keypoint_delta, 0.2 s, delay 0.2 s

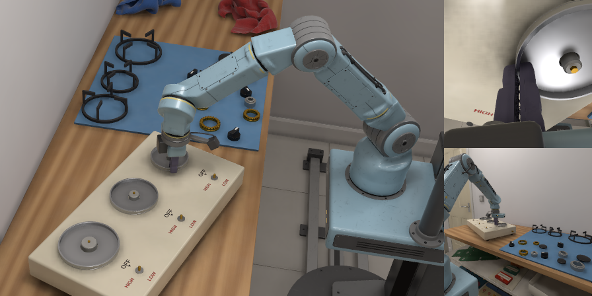R -11 1160 1310, -1 100 0, -24 -1 97, 2. Base. Camera 1252, 6 64 77, 100 -9 0

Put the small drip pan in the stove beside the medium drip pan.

R501502501500500488495500508 B500500500
